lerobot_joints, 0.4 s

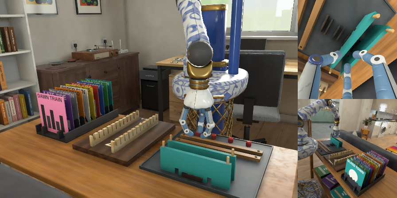R joints -12 51 18 79 -17 53 27, 568 221 148, 0 0 -100, 99 13 0, 29, tips 0 -23 147, 19 12 146, -19 11 147. Torso joints 541. Base. Camera 1284 512 502, -79 -53 -30, -54 84 -4
{"j1.pos": -12.4, "j2.pos": 50.7, "j3.pos": 17.7, "j4.pos": 79.4, "j5.pos": -17.2, "j6.pos": 52.7, "j7.pos": 27.2, "grip.pos": 21, "thumb_x.pos": 0.0, "thumb_y.pos": -22.5, "thumb_z.pos": 146.7, "index_x.pos": 19.4, "index_y.pos": 11.7, "index_z.pos": 146.3, "middle_x.pos": -19.5, "middle_y.pos": 11.4, "middle_z.pos": 146.7, "t1.pos": 541.1, "forward.pos": 0.0, "left.pos": 0.0, "turn_left.pos": 0.0}

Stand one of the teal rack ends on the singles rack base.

{"j1.pos": -13.5, "j2.pos": 54.0, "j3.pos": 16.7, "j4.pos": 78.7, "j5.pos": -17.7, "j6.pos": 49.2, "j7.pos": 34.7, "grip.pos": 21, "thumb_x.pos": 0.0, "thumb_y.pos": -22.4, "thumb_z.pos": 146.7, "index_x.pos": 19.2, "index_y.pos": 11.7, "index_z.pos": 146.4, "middle_x.pos": -19.3, "middle_y.pos": 11.6, "middle_z.pos": 146.4, "t1.pos": 541.3, "forward.pos": -0.1, "left.pos": 0.0, "turn_left.pos": 0.0}
